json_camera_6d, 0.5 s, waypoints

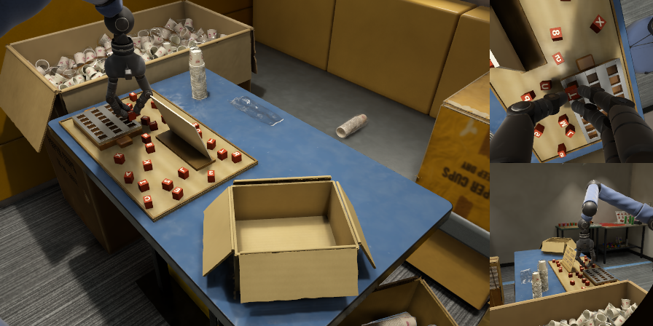R -344 -164 1257, -5 81 58, -96 13 -25, 10, tips 0 -18 176, 15 20 179, -15 11 176. Base. Camera 1492, 0 -78 -62
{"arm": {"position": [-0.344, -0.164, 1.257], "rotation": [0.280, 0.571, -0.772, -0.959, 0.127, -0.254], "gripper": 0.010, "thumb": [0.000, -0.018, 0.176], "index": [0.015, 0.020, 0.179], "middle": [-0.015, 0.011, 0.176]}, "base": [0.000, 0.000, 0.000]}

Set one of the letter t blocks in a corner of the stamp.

{"arm": {"position": [-0.347, -0.161, 1.253], "rotation": [0.278, 0.566, -0.776, -0.959, 0.122, -0.255], "gripper": 0.000, "thumb": [0.000, -0.011, 0.173], "index": [0.015, 0.008, 0.175], "middle": [-0.015, 0.010, 0.176]}, "base": [0.000, 0.000, 0.000]}
